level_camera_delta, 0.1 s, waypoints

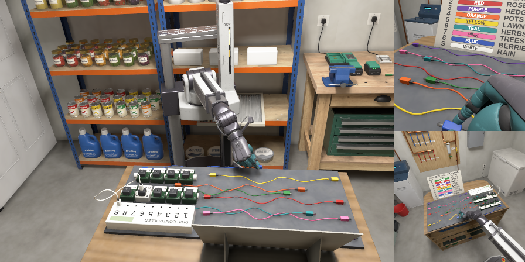R 189 868 1068, 57 82 -7, -13 0 -99, 0, tips 16 39 122, 16 62 122, 7 33 75, -8 28 67, -17 30 58. Base. Camera 925, -4 54 84, 100 7 0

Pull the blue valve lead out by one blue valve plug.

R516450498500499501501t502520491i503479494m500499496r500500497l500501499 B500500500
